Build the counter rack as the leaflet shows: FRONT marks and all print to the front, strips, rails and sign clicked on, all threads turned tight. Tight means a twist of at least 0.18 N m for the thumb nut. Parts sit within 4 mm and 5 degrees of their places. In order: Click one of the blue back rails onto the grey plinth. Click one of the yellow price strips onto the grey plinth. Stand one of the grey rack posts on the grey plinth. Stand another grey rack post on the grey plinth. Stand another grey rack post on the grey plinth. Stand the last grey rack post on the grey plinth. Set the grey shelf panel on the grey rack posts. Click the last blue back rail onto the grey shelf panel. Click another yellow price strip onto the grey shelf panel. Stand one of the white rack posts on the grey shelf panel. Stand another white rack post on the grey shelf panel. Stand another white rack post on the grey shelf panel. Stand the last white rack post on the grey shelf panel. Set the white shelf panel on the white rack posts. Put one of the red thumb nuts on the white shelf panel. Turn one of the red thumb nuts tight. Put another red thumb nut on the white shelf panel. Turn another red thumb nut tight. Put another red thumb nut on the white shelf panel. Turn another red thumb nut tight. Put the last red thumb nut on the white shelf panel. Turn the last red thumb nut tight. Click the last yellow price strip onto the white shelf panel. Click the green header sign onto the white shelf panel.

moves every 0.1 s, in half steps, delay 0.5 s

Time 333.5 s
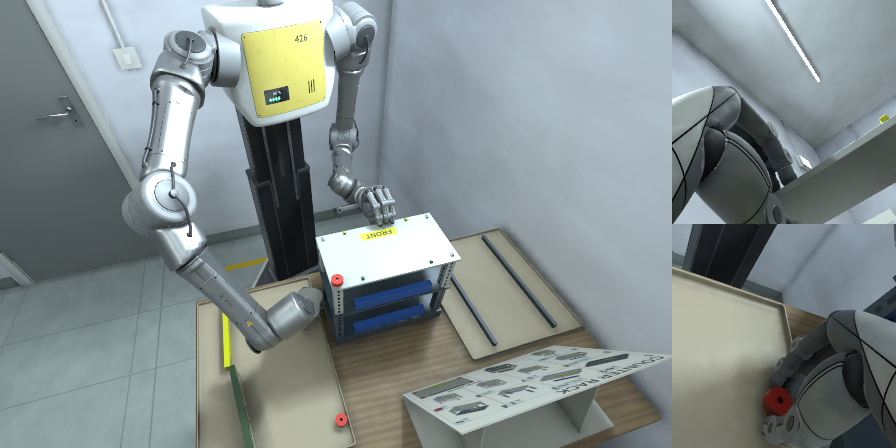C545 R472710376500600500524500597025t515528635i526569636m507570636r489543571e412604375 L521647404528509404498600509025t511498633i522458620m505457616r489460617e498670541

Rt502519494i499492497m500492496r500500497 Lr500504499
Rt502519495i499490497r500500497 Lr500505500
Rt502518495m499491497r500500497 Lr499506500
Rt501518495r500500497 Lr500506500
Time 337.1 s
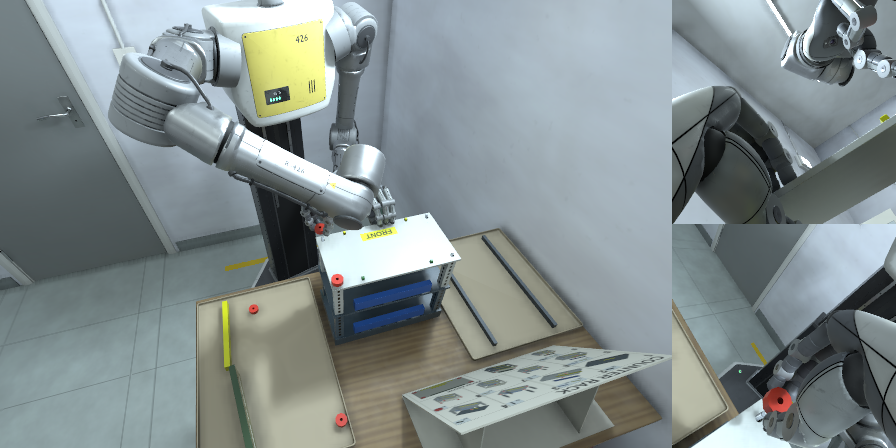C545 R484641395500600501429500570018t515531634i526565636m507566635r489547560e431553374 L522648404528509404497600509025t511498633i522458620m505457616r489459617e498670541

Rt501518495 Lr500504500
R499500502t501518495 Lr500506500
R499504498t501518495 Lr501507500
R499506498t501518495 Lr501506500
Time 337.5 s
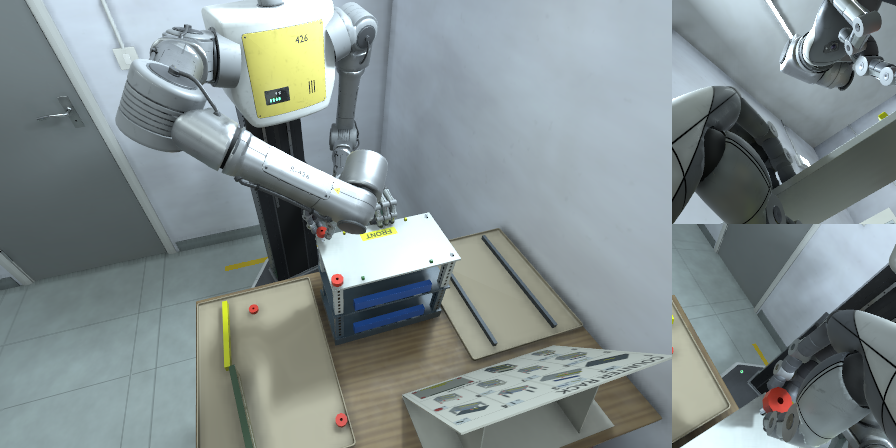C545 R484643395500600501428500570018t515531634i526565636m507566635r489547560e432555374 L522648403528509404497600509025t511498633i522457620m505456616r489457614e498670541

R500506500t501518495
R500506500t501518495 Lr500504496
R500510500t501518495 Lr500502495
R499510502t501518495 Lr500500497
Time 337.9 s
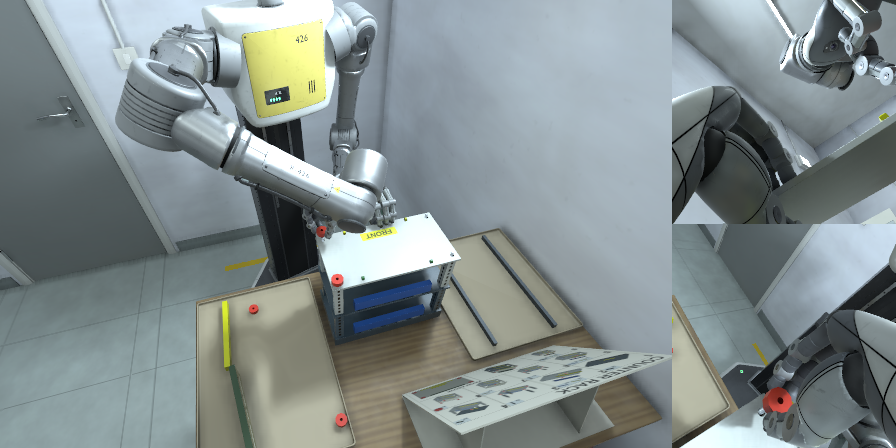C545 R484643395500600501428500570018t515531634i526565636m507566635r489547560e432555374 L522648403528509404497600509025t511498633i522458620m505457616r489458614e498670541

R499510502t501519495 Lr500499497
R499506502t501519495 Lr500500496
R499498502t501519495 L499498502500500500500
Rt501519495m499492497 Lr500503498
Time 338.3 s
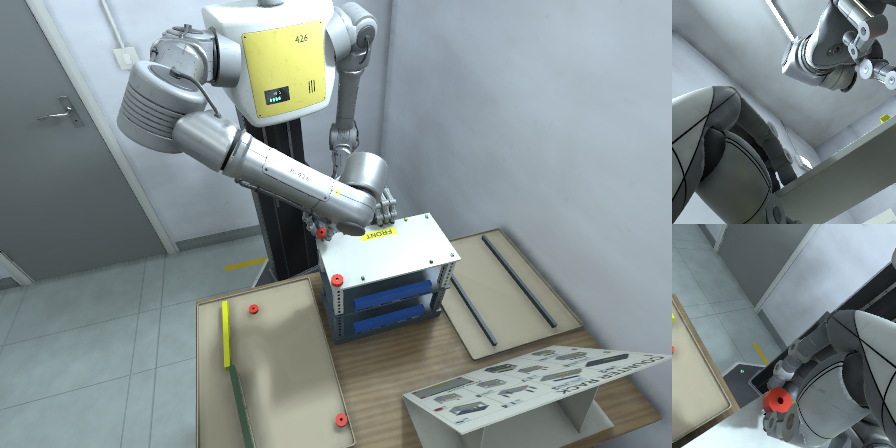C545 R484645395500600501428500570018t515531634i526565636m507566635r489547560e432556374 L522647404528509404498600509025t511498633i522458620m505457616r489460617e498670541

Rt501519495 Lr500504501
Rt501519494 Lr500505501
Rt501519495 Lr500505501
Rt501519495 L501500502r500503501
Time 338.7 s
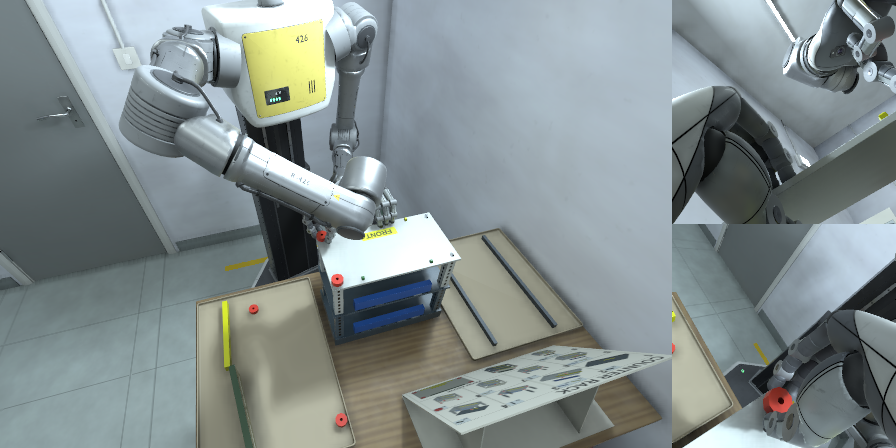C545 R484647395500600501428500570018t515531634i526565635m507566635r489547560e432557373 L522648403528509404497600509025t511498633i522458620m505456616r489457614e498670541

Rt501520494m500491497 Lr500502501
R501500504498508501500t502521493i498491497m500491496 Lr500500499
R501500504498522501500t502522493 Lr500498497
R501500504498554501500t501521493 Lr500496499
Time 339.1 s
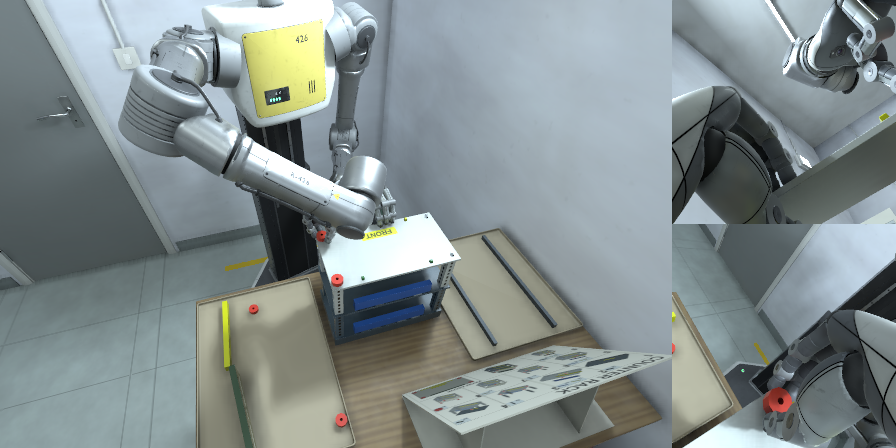C545 R484646395500600501428500570018t515531634i526565635m506566635r489547560e432557373 L522647403528510405498600509025t511498633i522458620m505457616r489460615e497670541

R499500502500586500500t501521493i498490497m499490496 Lr500496498
R497500503502604499500t501521493 Lr500499499
R497500503502610499500t501521493e403504489 Lr500502500
R499500502500610500500t501521493
R501500502499610498500t501521493m500491496
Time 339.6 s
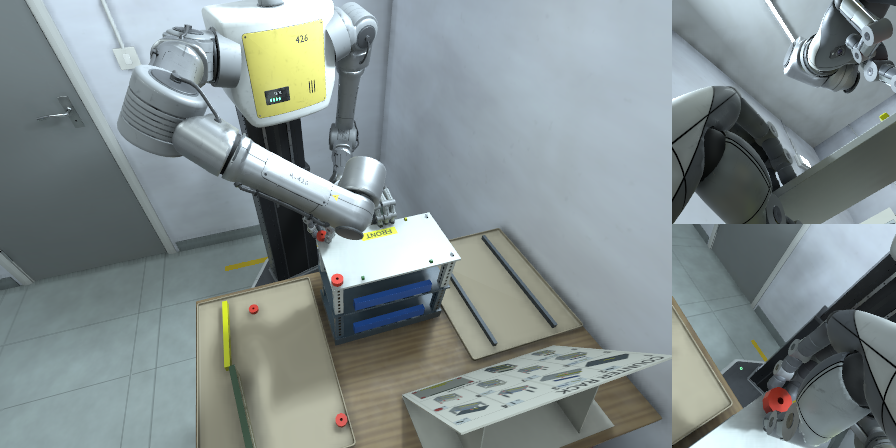C545 R484646395500600500433500575018t515532634i526565635m507566635r489547560e431557373 L522648403528510405498600509025t511498633i522458620m505457616r489459616e497670541

R501500504499610498500t501521493
R499500504499610498500t501521493
R499500504499610498500t501521494
R501500504499608498500t501521494
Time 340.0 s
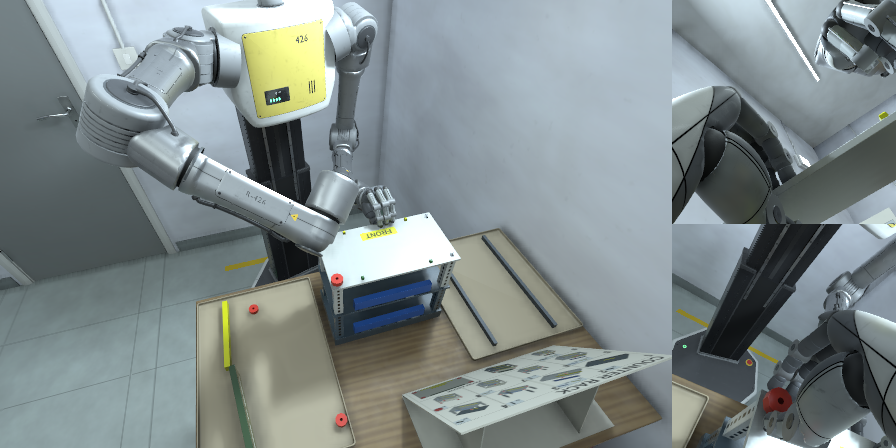C545 R484647395499600500496500600018t515531634i526565635m506566635r489547560e415558370 L522648403528510404497600509025t511498633i522458620m505457616r489457614e498670541

R501500504499574498500t501521494
R501498504499532498500t501522494
R501500504t501522494
Rt501522493
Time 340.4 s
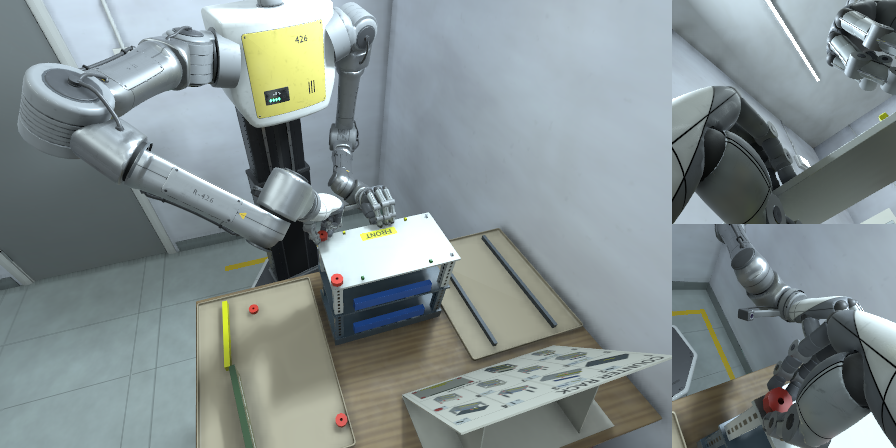C545 R485647395498600500569501573018t515531634i526565635m506566635r489547560e397554372 L522648403528510404497600509025t511498633i522458620m505457616r489458615e498670541

Rt501522493
Rt501521493
Rt500515496i499493498m500494498
R499498502500496500500t500504499i500498499m500498499
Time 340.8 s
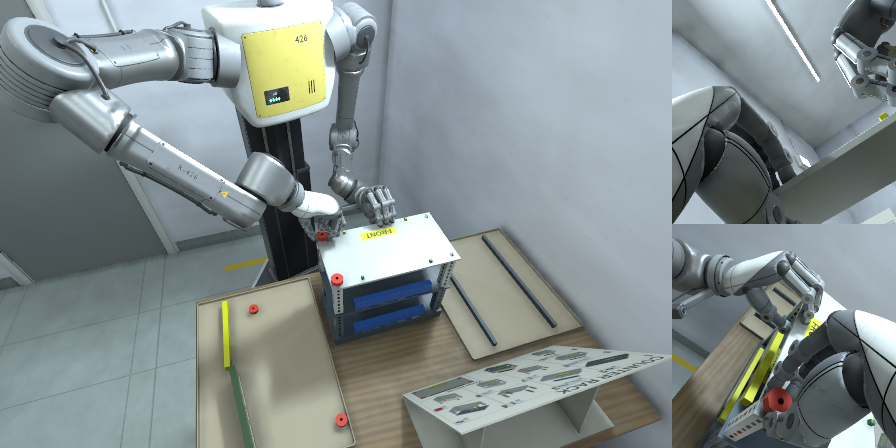C545 R485646395499600501596500527018t515531634i526565635m506566635r489547560e396542375 L522648403528509404497600509025t511498633i522458620m505457616r489458615e498670541

R498496501500492500500t500499500i500501500m500501500
R500496500500476500500
R501496502500454500500t500499500i499500500
R501496502500424500500i500501500m500501500e506560486
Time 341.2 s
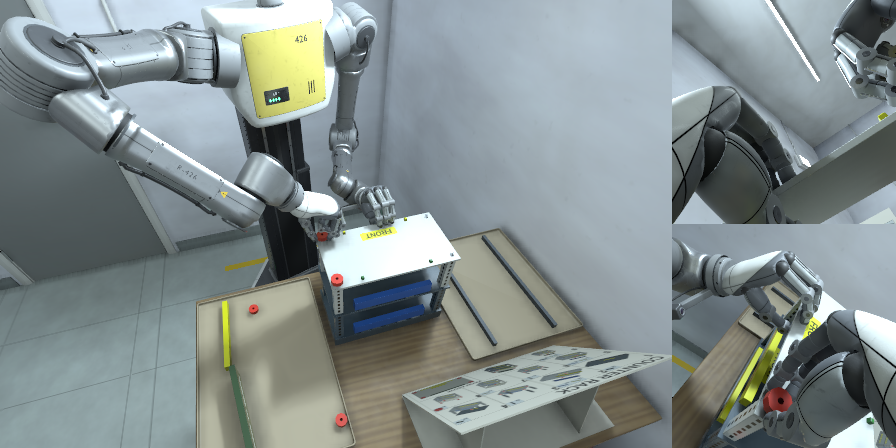C545 R485647395500600501596500527018t515532635i526565636m506566635r489547560e396542375 L522648403528510404497600509025t511498633i522458620m505457616r489458615e498670541

R501496502500400500500t500497500i500503500m500503500
R503496503500390500500t499495500i500508500m500507500r500498503
R506496505500386500500t499496500i499509499r500499505
R504496505500386500500t500499500i499505500r500499506
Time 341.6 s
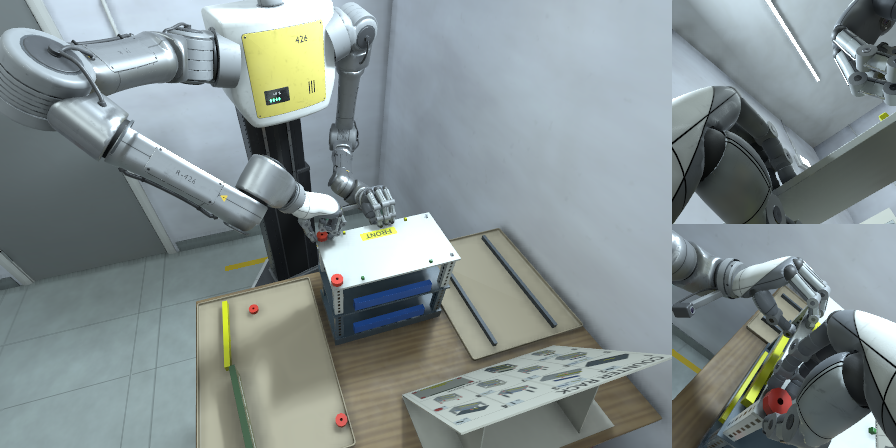C545 R484646395500600501592500539022t515529635i526567636m506568635r489547560e394545374 L522648403528510404497600509025t511498633i522458620m505457616r489458615e498670541

R504496505498386501500i500501500r500499506
R501498504499386502500r500499505 Lr500501500
R501498504497386503500i500499500r500498504e611492515
R501498504497386503500
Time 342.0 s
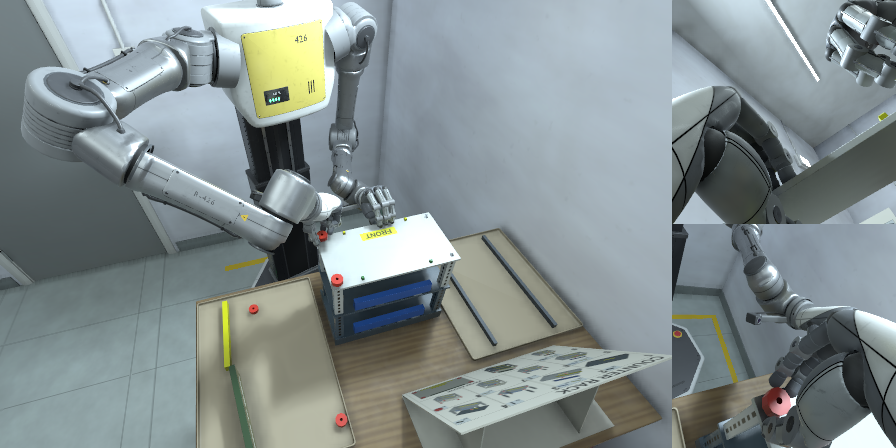C545 R484646394500600500544500590031t514526635i526573636m506573635r489546562e399556371 L522648403528510404497600509025t511498633i522458620m505457616r489458615e498670541

R502498506496386501500
R502500506496386501500e583474527 Lr500501499
R499500504496386501500
R499498502496386501500 Lr500501498
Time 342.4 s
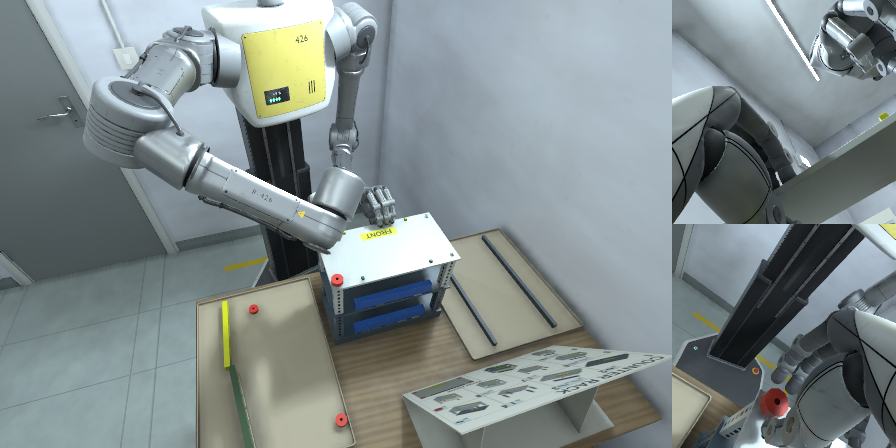C545 R485645395501600501463499593034t514526635i526576636m506575635r489544569e419559371 L522648403528510404497600509025t511498633i522458620m505457616r489458615e497670541

R498500501496386501500
R498500501496386501500e534458523
R499500502498386501500
R499500502498386501500 Lr500501500
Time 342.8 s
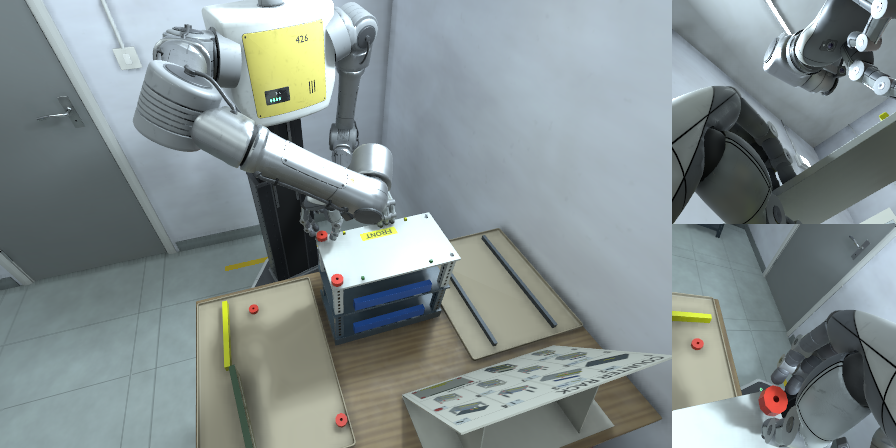C545 R485645395501600501407501536033t514526635i525575636m506575635r489543571e437556375 L522648403528510404497600509025t511498633i522458620m505457616r489459615e498670541

R498500501498386499500 Lr500500501
R498500501498386499500e481454506
R496500501499386498500 Lr500500501
R496500501500386500500
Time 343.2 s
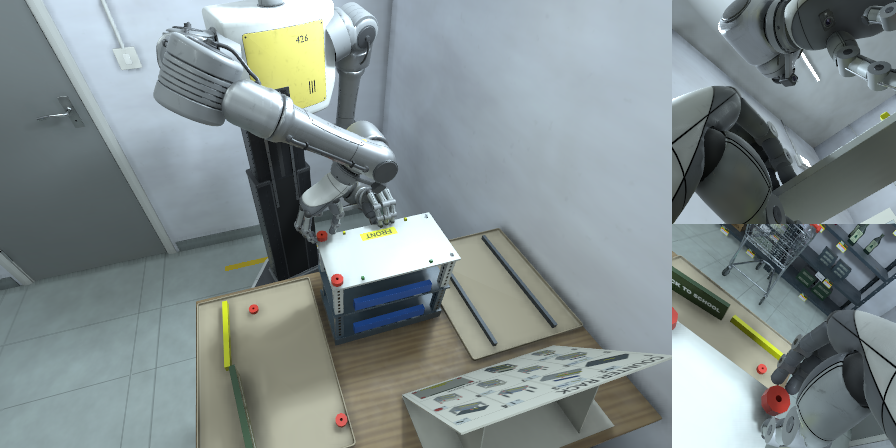C545 R485646395500600500410500456033t514526635i525575636m506575635r489543571e445548379 L522648403528510404497600509025t511498633i522458620m505457616r489459614e498670541

R499500502500396500500e444462496 Lr500501500
R497500503499438498500 Lr500501499
R497498503499478498500 Lr500501498
Lr500501498
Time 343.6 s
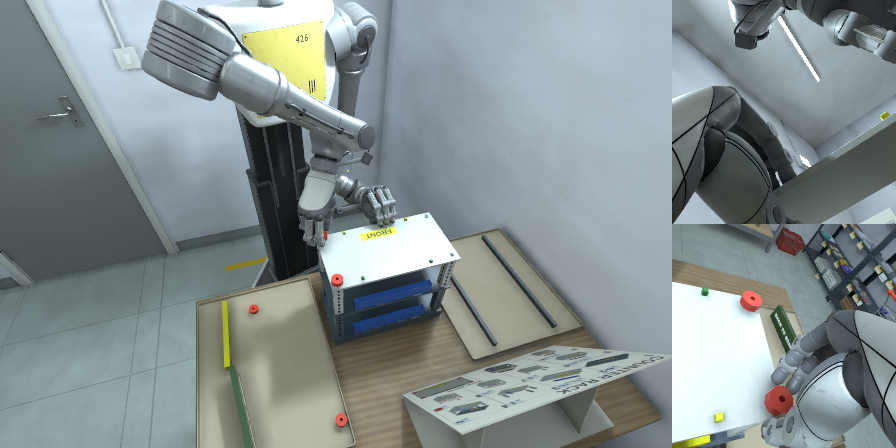C545 R485646395500600500472500404033t514526635i525575636m506575635r489543571e444540382 L522648403528510404497600509025t511498633i522458620m505457616r489458615e498670541

Lr500501498
Rt501504500i500497500m500498500
Rt501507500i500494500m500495500
Ri500494500 Lr501501500
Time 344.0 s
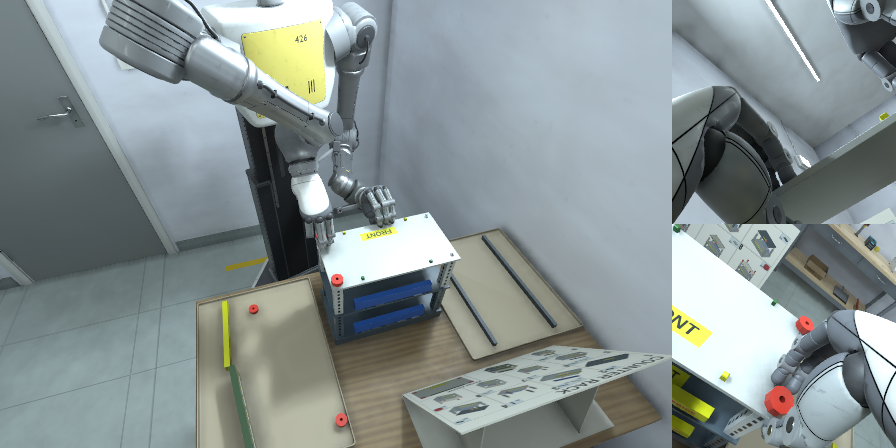C545 R484647395500600500528500404033t514526635i525575636m506575635r489543571e435533381 L522648403528510404497600509025t511498633i522458620m505457616r489459615e498670541

Rt501505500i500495500m500495500
Rt500505498i500497499m500498499 Lr500501501
Rt501515495i499492497m500493497r500501498
Rt502524491i498488496m500489495r500500497
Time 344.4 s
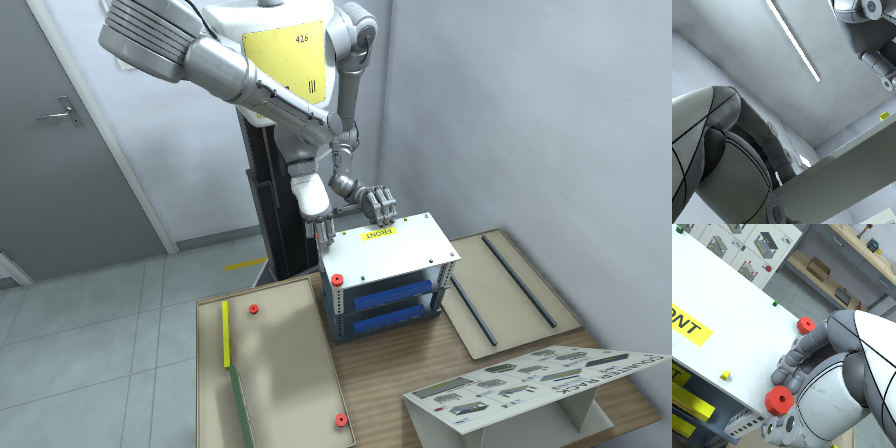C545 R484647395500600500530500405030t515528635i525574636m506574635r489543571e434532381 L522648403528510404497600509025t511498633i522458620m505457616r489459614e498670541

Rt502523491r500500497 Lr500501499
R501496502500504500500t502526490i498487496m500487495r500500497 Lr499501498
R501496502500514500500t502526490m499487494r500500497 Lr499501497
R501498502500530500500t502525490r500500497 Lr500501497
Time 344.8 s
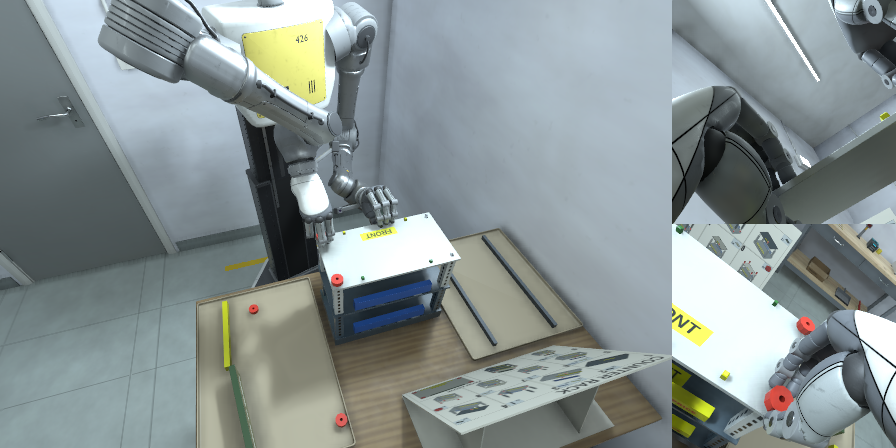C545 R484647395500600500530500404021t516533634i526569636m506570635r489543571e434532381 L522648403528510404498600509025t511498633i522458620m505457616r489458615e498670541

R499498504500562500500t502524491i498488496m499488495r500501497
R501498504500590500500t502522492i498489496m500489496r500501497e547532505
R501498504500604500500t501521493m500490496r500501497 Lr501501500
R501498504501608502500t501520493i498490497 Lr501501502
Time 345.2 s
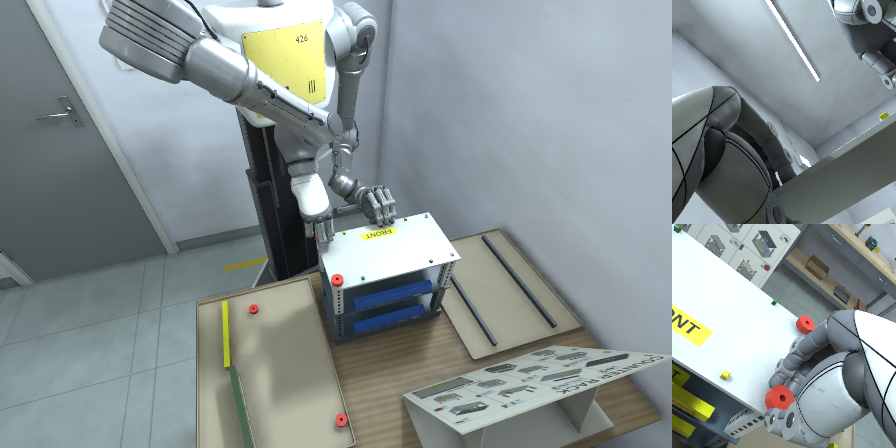C545 R484647395500600500527500404018t516535634i526568635m507569635r489544567e435532381 L522648403528510404497600509025t511498633i522458620m505457616r489459615e498670541

R499498504501606502500t501519493i498491497m500491496r500501498 Lr500501503
R499498502500606500500t501518494e513538494 Lr500502503
R499498502500606500500t501518494r500502499 Lr500502501
R499498502500604500500t501520493i499489496m500490496 Lr500502498
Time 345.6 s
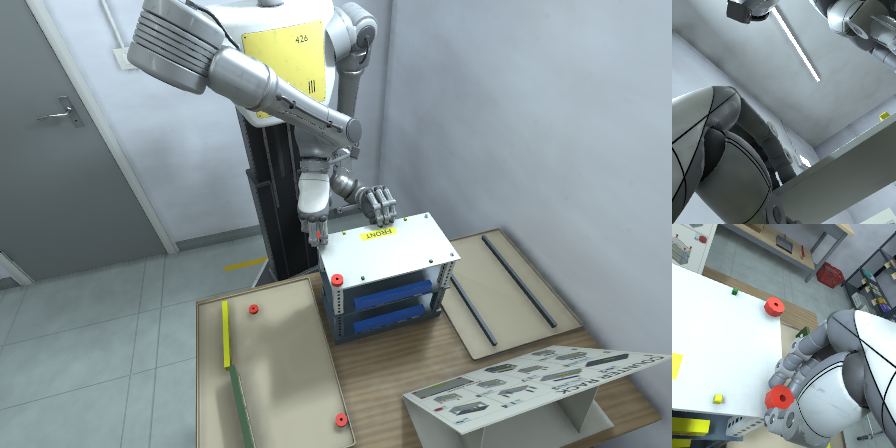C545 R484647395501600500478500402018t516535634i526568635m506569635r489545563e441537381 L522648403528510404497600509025t511498633i522458620m505457616r489458613e498670541

R499498502502604499500t501521493 Lr499501496
R499498502502604499500t501521493m500489496 Lr500499497
R499498502500606500500t501521493 Lr500499497
R499498502500604500500t501521493e452528479 Lr500499497
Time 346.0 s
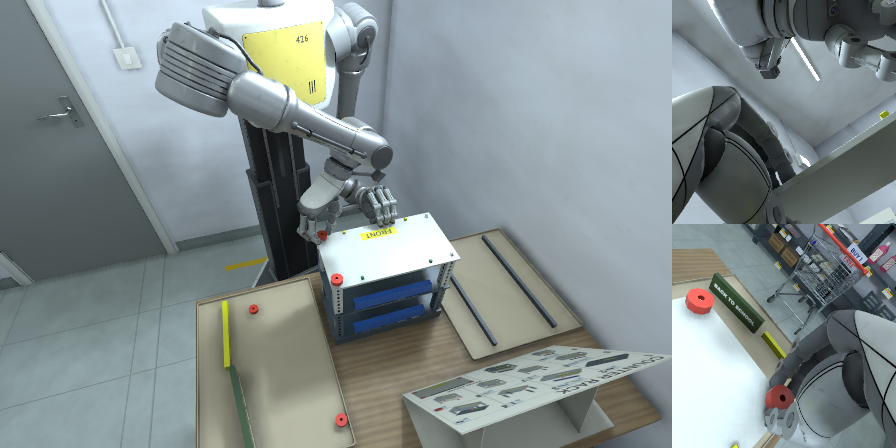C545 R485647395501600499416500446018t516535634i525568635m506569635r489546561e446546381 L522648403528510405497600509025t511498633i522458620m505457616r489459618e497670541

R499498502499604498500t501521493m500490496 Lr500500498
R498498501499604498500t501520493i498490497 Lr500501501
R498498501501606498500t501520493i498491497
R499498502502606499500t501520493 Lr500501502
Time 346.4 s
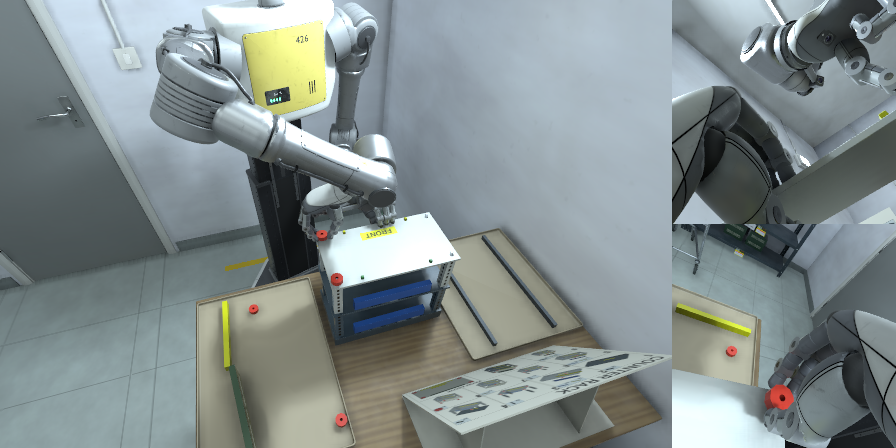C545 R485647395500600500402500520018t516535634i526568635m506569635r489547560e442554377 L522648403528510404497600509025t511498633i522458620m505457616r489458615e497670541

R499498502502604499500t501519493m499491496e407504488 Lr500501502
R499498502499604498500t501519493 Lr500501502
R499498502499604498500t501519493 Lr500502500
R499498502499606498500t501522492i498490497m500490496 Lr500502498
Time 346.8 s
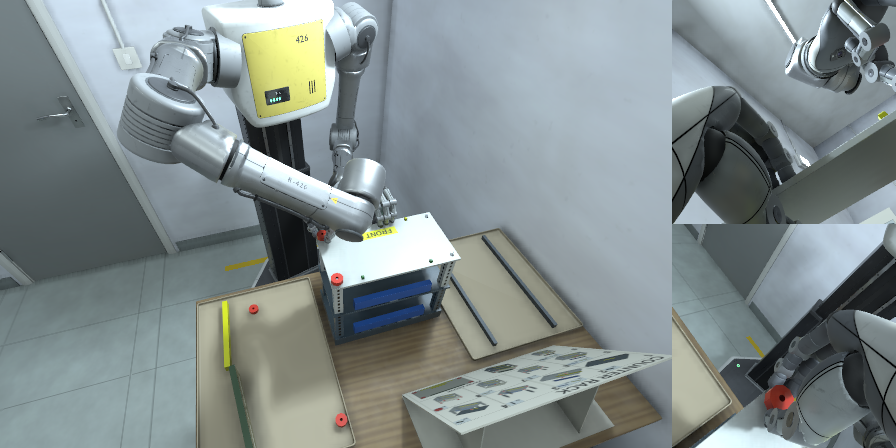C545 R485647395499600499443500582018t516534634i526568635m507569635r489547560e430559373 L522648403528510404497600509025t511498633i522458620m505457616r489458614e498670541

R499498502499606498500t501524491i497489496m500489495 Lr500501497
R499498504499604498500t501525491i497488496m500488495 Lr500500496
R500498506499606498500t501525491i498487496 Lr500500496
R502496506499596498500t501526490i498487496
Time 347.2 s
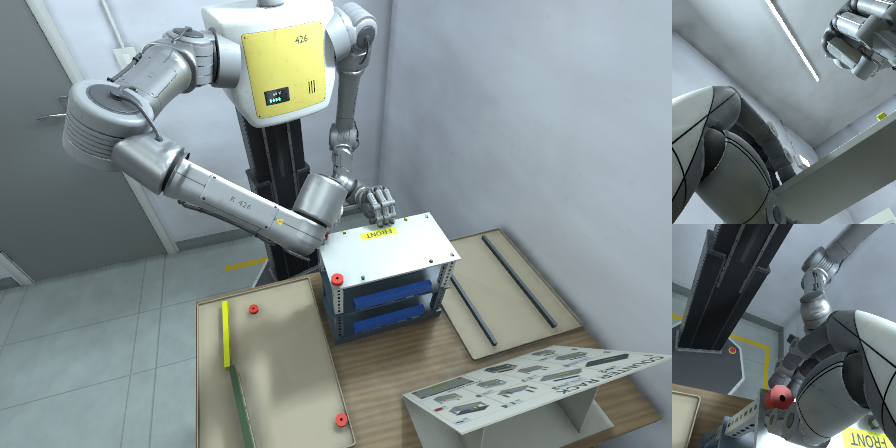C545 R485647394499600500516501599018t516534634i526568635m506569635r489547560e411560370 L522648403528510404497600509025t511498633i522458620m505457616r489459617e498670541

R502496506499558498500t501525490 Lr500500499
Rt501524491i498488496 Lr500501502
Rt501523492i498489497m500489496 Lr501501503
Rt501522493i498490497 Lr501503502
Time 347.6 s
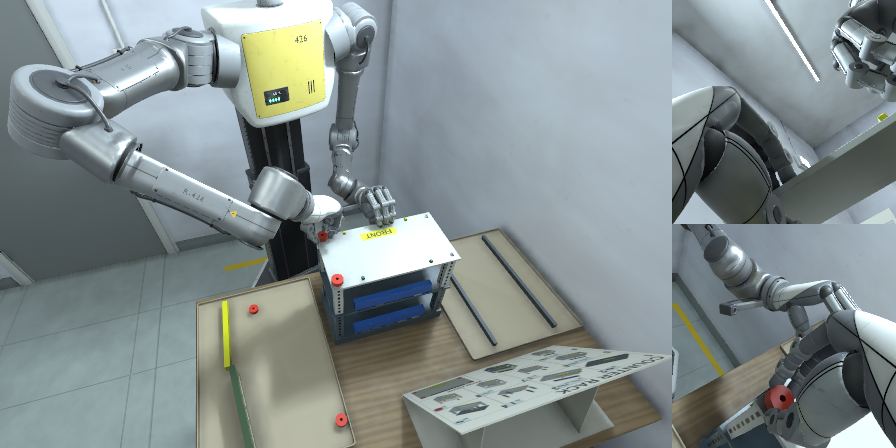C545 R484647394499600501580501559017t516535634i525568635m506569634r489547560e394555372 L521648403528510404498600509025t511498633i522458620m505457616r489459614e498670541

Rt500520493i498491497m500490496 Lr500502502
Rt500519494m500491496 Lr500503500
R501498504t500516495i498492498m500492497 Lr500502498
Rt500508498i499496499m500496499 Lr499501496
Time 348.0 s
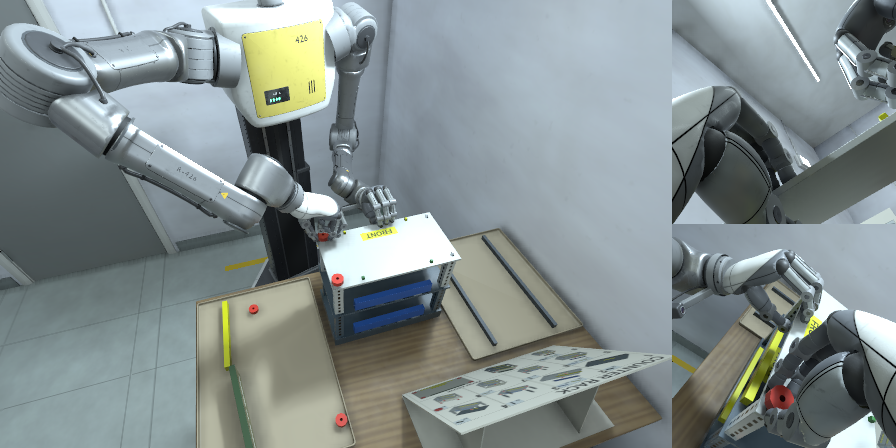C545 R484647395500600501596500527017t516535634i526567635m506569635r489547560e395544374 L522648403528510404497600509025t511498633i522458620m505457616r489458614e498670541

R501496502498498501500t500501500i501500500m499500500 Lr499500497
R501494504498486501500t500500499i500501500m500501500 Lr500499497
R501494504500468500500t500500499 Lr500499497
R501494502500442500500t500500499i499501500m500501500e484558488
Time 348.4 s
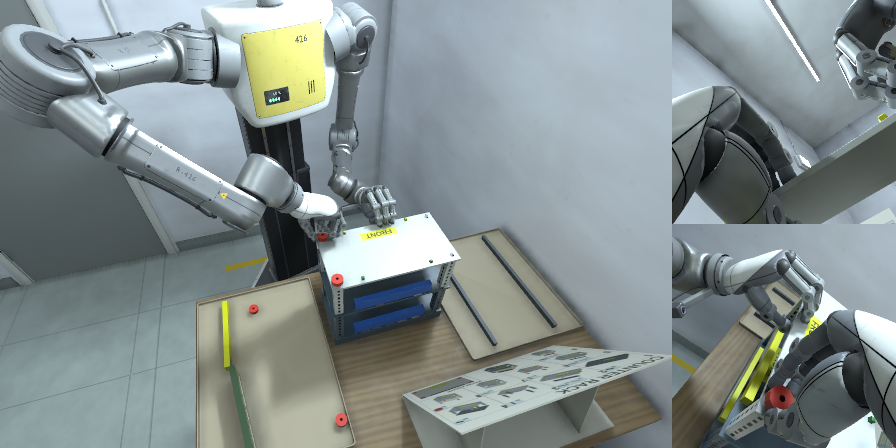C545 R484647395500600501596500528018t516534634i526567635m507569635r489547560e394544374 L521648403528510404498600509025t511498633i522458620m505457616r489459617e497670541

R501496502500414500500i500501500 Lr500500501
R503496503500396500500t499496500i500505499m500505499
R506496505502388499500t499493501i500506500m500505500r500498505 Lr500501502
R506496505500386500500t499494501i500504500m500503500
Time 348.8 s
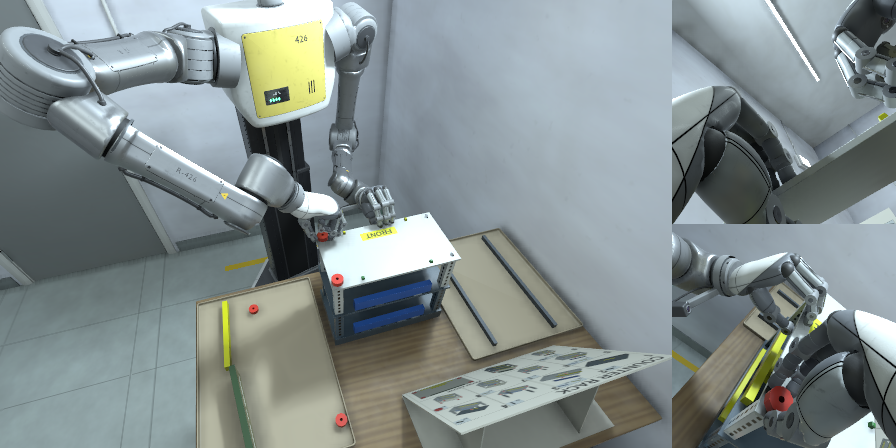C545 R484646395499600500594501535021t516532634i526569636m507570635r489547560e394545374 L522648403528510404497600509025t511498633i522458620m505457616r489458613e498670541

R504496505501386502500t500498500r500499506
R502496506499386502500r500499506e616504503
R502498506499386502500r500499505 Lr500501501
R502498506497388503500r500499504
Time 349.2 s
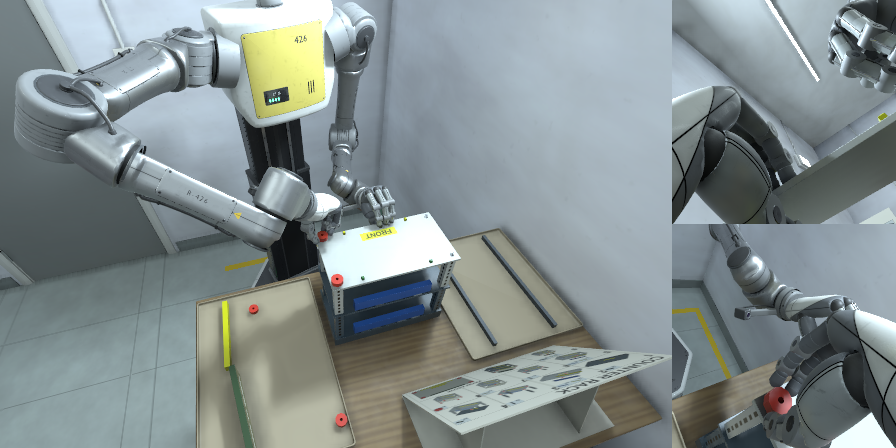C545 R484646394500600500555500583027t515530634i526572635m506573635r489547560e396557371 L521648403528510404497600509025t511498633i522458620m505457616r489458614e498670541

R502498506497386503500e598482521
R501498504496386501500 Lr500501499
R499498504498386501500 Lr500501498
R499498504499386502500 Lr500501497
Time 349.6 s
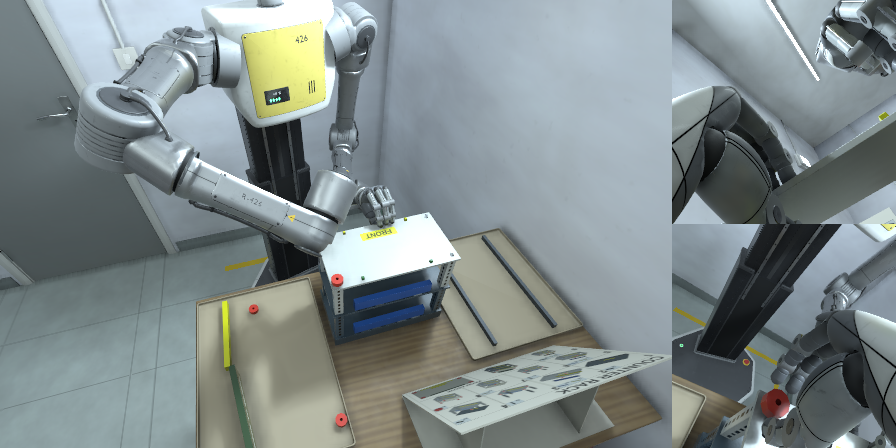C545 R485645394501600501476500597033t515526634i526575635m506575635r489544569e415561370 L522648403528510404497600509025t511498633i522458620m505457616r489458615e497670541

R499500502497386503500e555464525 Lr500501497
R499502502496386501500
R499500502496388499500
R499500502498388499500e516454518 Lr501501500
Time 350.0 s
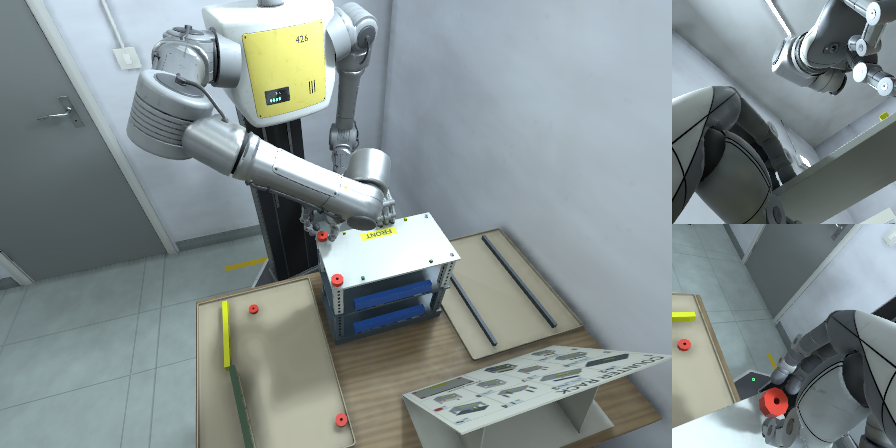C545 R485645395501600500413501549033t515527634i526575635m506575635r489544571e433558374 L522648403528510404497600509025t511498633i522458620m505457616r489459616e497670541

R496500501498386501500 Lr501501501
R496500501498386501500 Lr500501502
R498500501498388501500 Lr500502502
R498500501499388498500 Lr500502501
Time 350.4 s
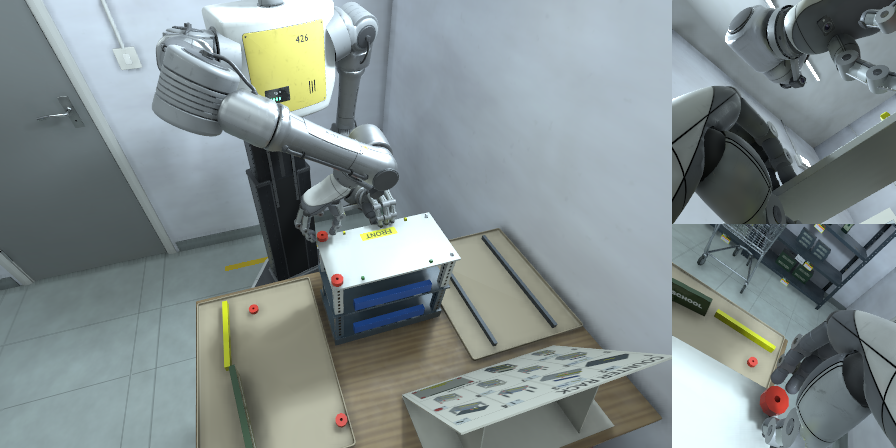C545 R485646395500600501405501470033t515527634i526575635m506575635r489544571e444552378 L522648403528510404497600509025t511498633i522458620m505457616r489458613e498670541

R498500501499388498500e444458496 Lr500502499
R497500503499412498500 Lr499501496
R497498503500454500500 Lr499500496
Lr500499497
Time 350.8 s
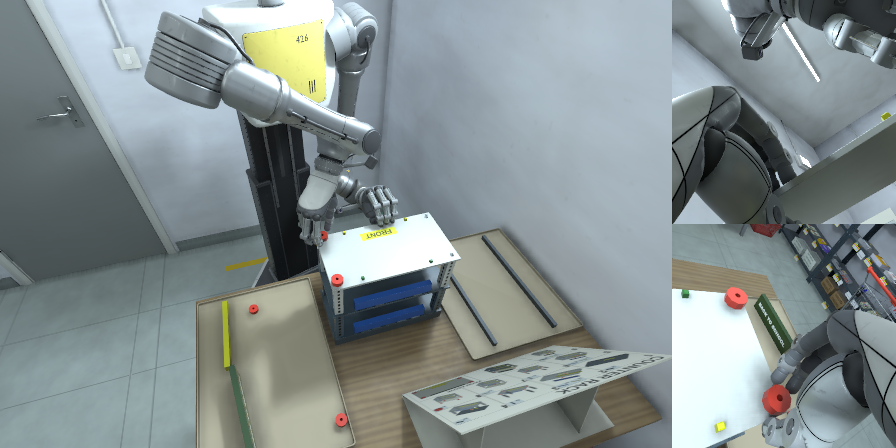C545 R485646395500600500458500409033t515527634i526575635m506575635r489544571e444542381 L522648404528510404497600509025t511498633i522458620m505457616r489458616e498670541

Lr500500497
Lr500500499
Rt500502500i500497500m500497500 Lr500500501
Rt501503500i500495500m500495500 Lr501501503
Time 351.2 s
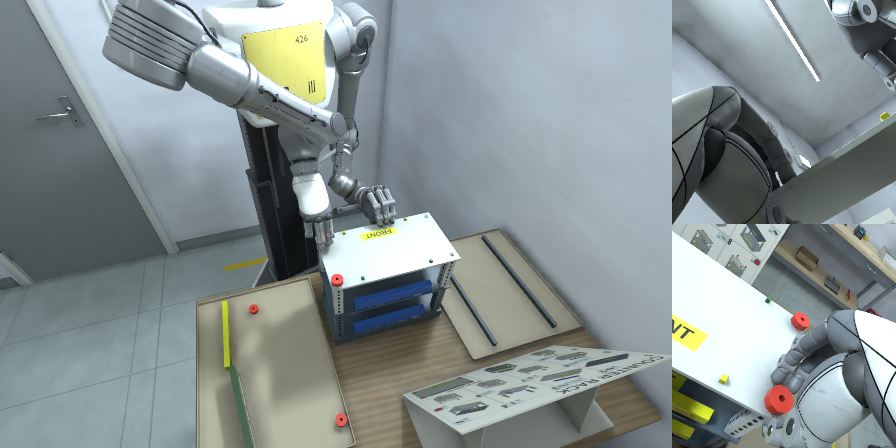C545 R484647395500600500525500403033t515527634i526575635m506575635r489544571e435535380 L522648403528510404498600509025t511498633i522458620m505457616r489459615e498670541

R501498502i500495500 Lr501501503
Rt500503500i500495500m500495500
Rt500503501 Lr500501499
Rm501500500 Lr500501498
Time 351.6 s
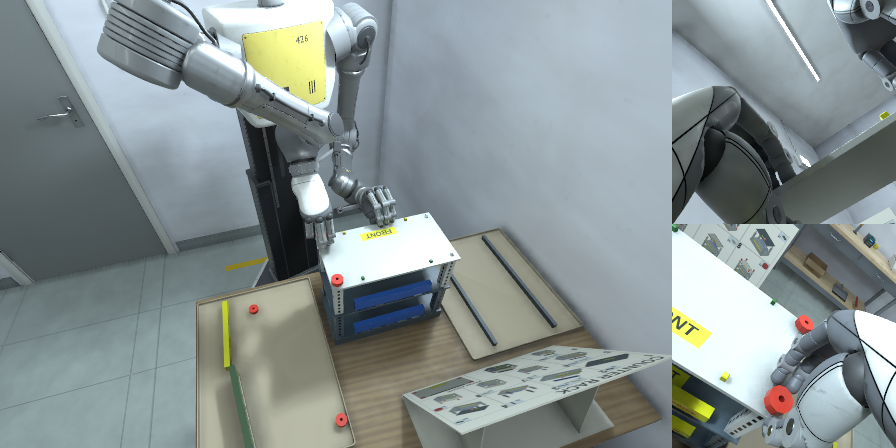C545 R484647395500600500527500404032t515527634i526575635m506575635r489544571e433534380 L522648403528510404497600509025t511498633i522458620m505457616r488458612e498670541

Rt501503500m500501500 Lr500502496
Rt501510497i499494498m500494498r500500499 Lr500502496
Rt502519494i498489497m499488496r500500497 Lr500502496
Rt501515495i498490497m500490496
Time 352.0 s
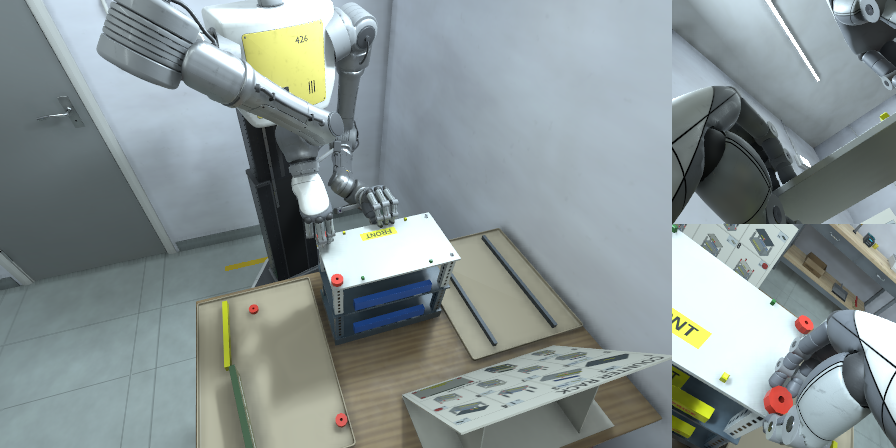C545 R484647395500600500527500404023t515530634i526569636m506570635r489544571e433534380 L522648403528510404497600509025t511498633i522458620m505457616r489458616e498670541

Rt501515495m500490496r500500497 Lr499502499
R499498504500502500500t501514496m500491497r500500497 Lr500502501
R499498504500508500500t501514496i499492498r500500497 Lr500503502
R499498504500518500500t501514496m500492497r500500497 Lr500503502
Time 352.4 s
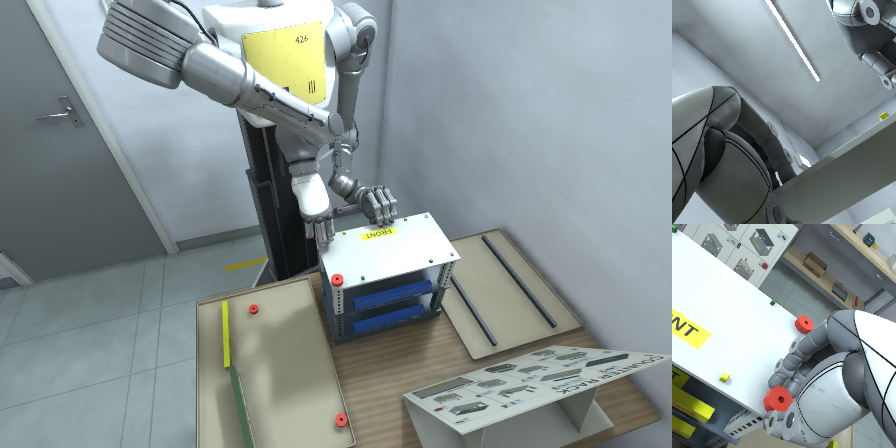C545 R484647395500600501527500404019t516533634i526568635m507569635r489544571e433534380 L522648403528510404497600509025t511498633i522458620m505457616r489458613e498670541

R501500502500542500500t501513496i499493498r500501497 Lr500502502
R501500502500574500500t501513496r500501497 Lr500501500
R501500504500598500500t501514496r500501497e552536505 Lr500500498
R502500506500606500500t501515496i498493498 Lr500498498
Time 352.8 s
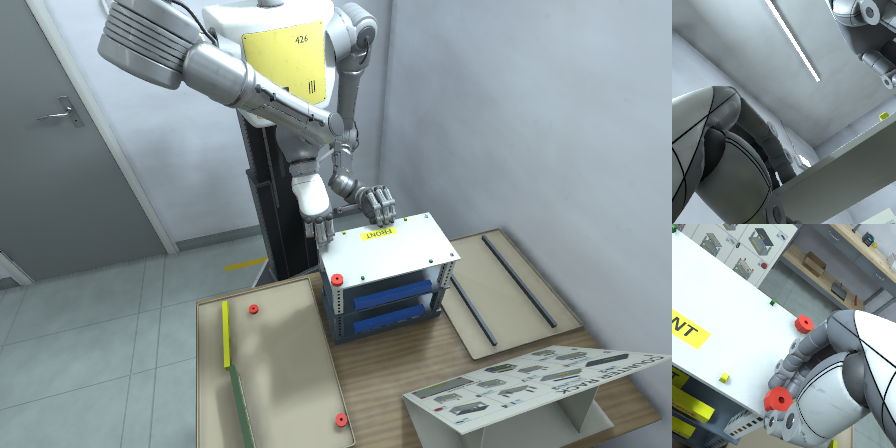C545 R484647395500600500526500403018t516533634i526567635m507568635r489544567e433534380 L522648403528510404498600509025t511498633i522458620m505457616r489459614e498670541

R502500506501606502500t501514496m499492497r500501498 Lr500497498
R501498504501606502500t501513496 Lr500497498
R499500502500606500500t501512496i499493498r499501499 Lr500500499
R499500502500606500500t500512497
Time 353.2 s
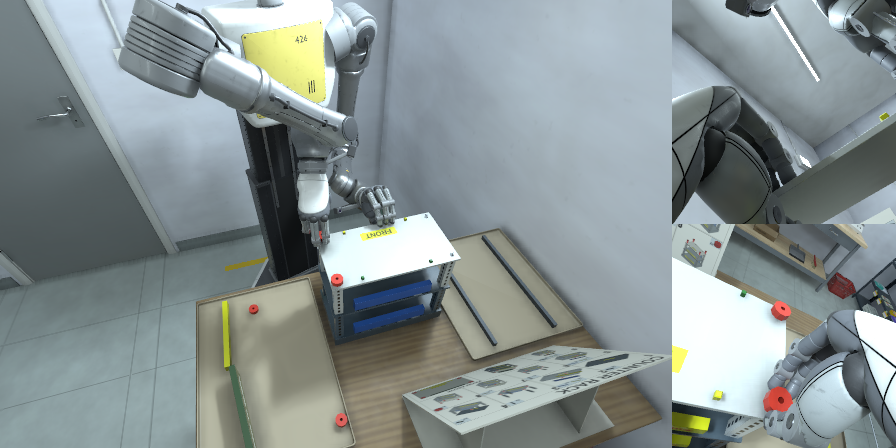C545 R484647395501600500487501401018t516533634i526566635m507568635r489545563e438538380 L522648403528510405498600509025t511498633i522458620m505457616r489459617e497670541

R501500502500604500500t500512497m500493497e488538487 Lr500502501
R501500502500604500500t500513496m500492497
R501500502502604499500t500513496
R501500502501604498500t500512497
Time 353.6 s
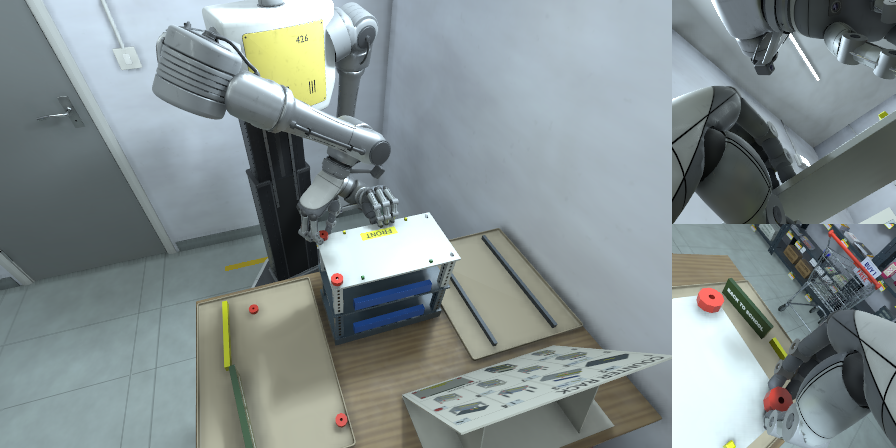C545 R485647395500600500422500438018t516533634i526567635m506568635r489546560e445546380 L522648403528510404497600509025t511498633i522458620m505457616r489456614e497670541

R500498500499604498500t500512497m500493498
R498498501500604500500t500512497 Lr500501500
R499500502502604499500t500512497i499494498e425516480
R501500502501604498500t500511497i499495498m499494497 Lr500502499
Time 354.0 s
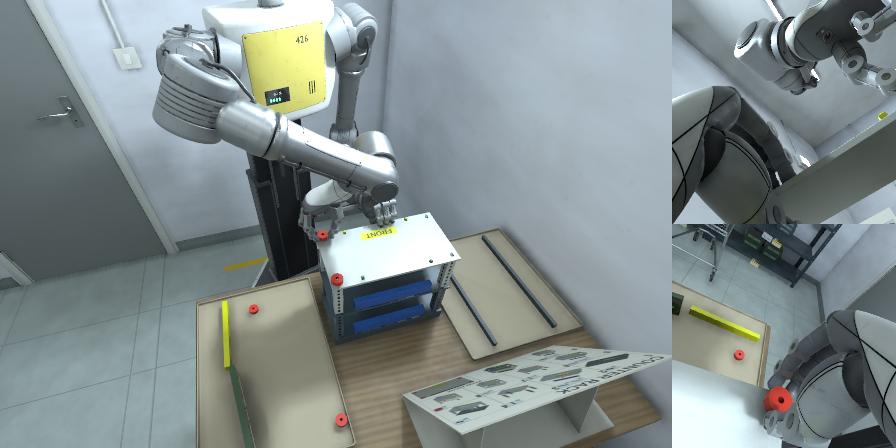C545 R485647395499600499400500510018t516533634i526566635m507568635r488546560e443554377 L522648403528510404497600509025t511498633i522458620m505457616r489458615e497670541

R500498500499606498500t500509498i499496499
R498500501499606498500t500509498m500495498 Lr501502498
R498498501499604498500t500511497
R499498502499604498500t500511497i498495498m500495498
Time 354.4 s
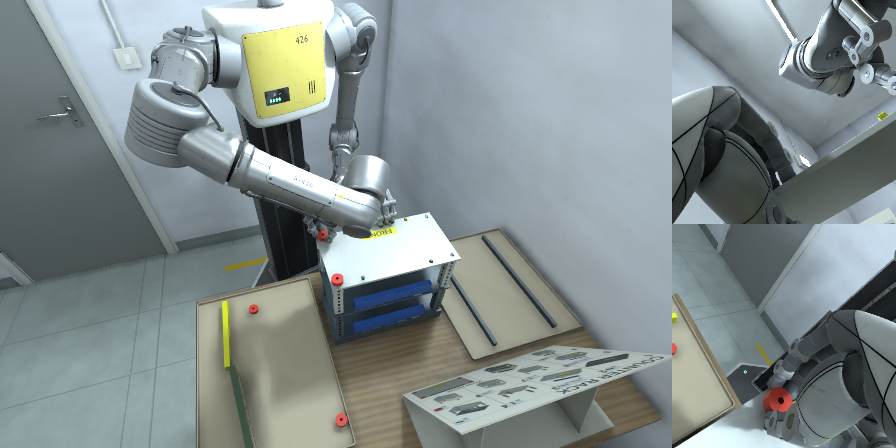C545 R485647395499600500435500576019t516532634i526566635m507568636r488546560e432561373 L522648403528510404497600509025t511498633i522458620m505457616r489458615e497670541

R499500502499604498500t500510497 Lr500502498
R499500502499604498500t500509497
R499500502499604498500t500511497e441452513 Lr500502497
R499500504499604498500t501516496i499492498m500492497
